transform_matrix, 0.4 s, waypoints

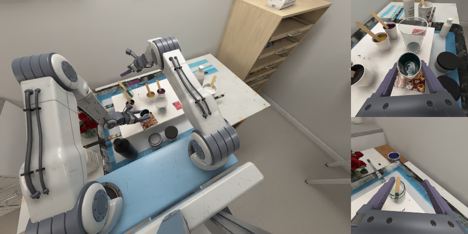R 993 -37 302, 60 59 -54, 70 -71 0, 80. L 682 -42 176, 27 -72 -63, -94 -35 0, 58. Camera 222 -31 814, 47 -24 -85, -45 -89 0
right matrix: 0.385 0.705 0.596 0.993 0.384 -0.710 0.591 -0.037 0.839 0.002 -0.544 0.302; gripper: 0.080
left matrix: 0.223 -0.936 0.272 0.682 -0.592 -0.352 -0.725 -0.042 0.774 0.001 -0.633 0.176; gripper: 0.058

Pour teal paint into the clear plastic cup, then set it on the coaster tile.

right matrix: 0.385 0.705 0.596 0.992 0.384 -0.710 0.591 -0.037 0.839 0.002 -0.544 0.302
left matrix: 0.223 -0.936 0.272 0.683 -0.592 -0.352 -0.725 -0.042 0.774 0.001 -0.633 0.159; gripper: 0.056
